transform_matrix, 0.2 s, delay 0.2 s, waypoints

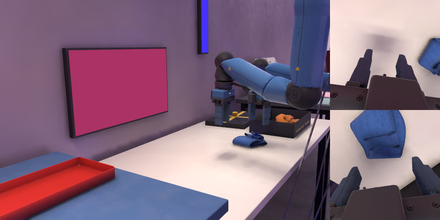R 339 -102 104, 0 0 -100, 81 -58 0, 94. L 395 126 139, 5 -2 -100, 0 -100 2, 45. Base. Camera -141 1179 403, 60 -78 -18, -79 -61 -3
right matrix: 0.581 0.814 -0.001 0.339 0.814 -0.581 0.004 -0.102 0.003 -0.003 -1.000 0.104; gripper: 0.094
left matrix: 0.999 -0.001 0.051 0.395 0.000 -1.000 -0.019 0.126 0.051 0.019 -0.999 0.139; gripper: 0.045
base: 0.000 0.000 0.000

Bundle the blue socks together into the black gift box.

right matrix: 0.584 0.811 -0.001 0.356 0.811 -0.584 0.006 -0.078 0.005 -0.004 -1.000 0.076
left matrix: 0.999 -0.002 0.052 0.395 -0.001 -1.000 -0.019 0.125 0.052 0.019 -0.998 0.139
